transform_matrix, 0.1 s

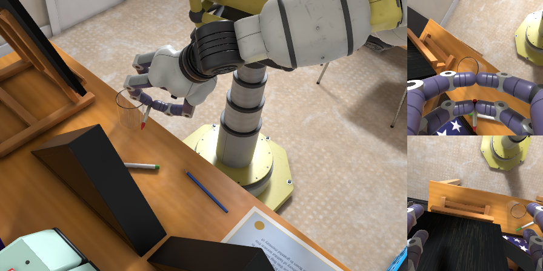R 427 -399 367, 0 0 -100, 7 100 0, 202, tips 29 -117 235, 29 116 235, -29 116 235, -29 -116 235. L 544 -96 171, -21 -56 -80, -35 81 -47, 0, tips 29 12 210, 29 -10 210, -29 -14 211, -29 13 211. Camera 1268 333 977, -62 -24 -75, -44 90 8
right matrix: -0.998 0.067 0.003 0.427 0.067 0.998 0.002 -0.399 -0.003 0.002 -1.000 0.367; gripper: 0.202; thumb: 0.029 -0.117 0.235; index: 0.029 0.116 0.235; middle: -0.029 0.116 0.235; ring: -0.029 -0.116 0.235
left matrix: -0.914 -0.348 -0.208 0.544 -0.180 0.809 -0.559 -0.096 0.363 -0.474 -0.802 0.171; gripper: 0.000; thumb: 0.029 0.012 0.210; index: 0.029 -0.010 0.210; middle: -0.029 -0.014 0.211; ring: -0.029 0.013 0.211

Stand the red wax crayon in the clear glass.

right matrix: -0.998 0.067 0.002 0.427 0.067 0.998 0.001 -0.399 -0.002 0.002 -1.000 0.367
left matrix: -0.742 -0.615 -0.266 0.533 -0.270 0.638 -0.721 -0.135 0.613 -0.463 -0.640 0.190; thumb: 0.029 0.011 0.209; index: 0.029 -0.008 0.209; middle: -0.029 -0.010 0.209; ring: -0.029 0.010 0.209
